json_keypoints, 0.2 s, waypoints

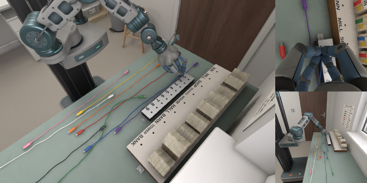R 592 281 803, 55 33 -77, 59 -80 7, 5, tips 0 -10 156, 12 0 157, 0 14 157, -14 0 157. Camera 841 -270 1404, -43 41 -80, 74 68 -5
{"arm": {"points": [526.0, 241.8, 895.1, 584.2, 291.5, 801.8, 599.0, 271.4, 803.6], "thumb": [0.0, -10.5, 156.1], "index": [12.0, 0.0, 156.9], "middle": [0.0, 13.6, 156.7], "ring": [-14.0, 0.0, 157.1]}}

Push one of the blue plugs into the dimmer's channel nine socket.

{"arm": {"points": [530.0, 241.1, 888.9, 589.7, 288.8, 795.9, 601.5, 272.8, 797.4], "thumb": [0.0, -8.9, 155.7], "index": [8.9, 0.0, 155.3], "middle": [0.0, 10.2, 155.8], "ring": [-10.4, 0.0, 155.2]}}
